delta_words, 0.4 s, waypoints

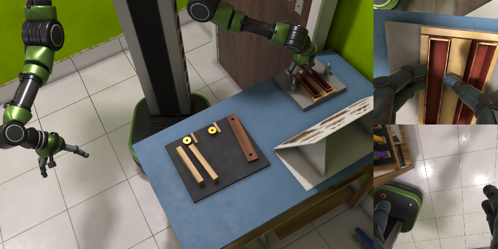R -533 987 542, 0 100 -2, -92 -1 -40, 126, tips 0 -75 146, 12 74 147, -12 74 147. L 346 1077 941, -3 100 -2, 89 3 45, 20, tips 0 19 145, 12 -18 146, -12 -18 146. Base. Camera 1122, -9 82 56, 99 11 0

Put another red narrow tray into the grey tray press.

R right 0 L right 0 tipaway 0 open 5t500503500i500496500m500496500 B500500500
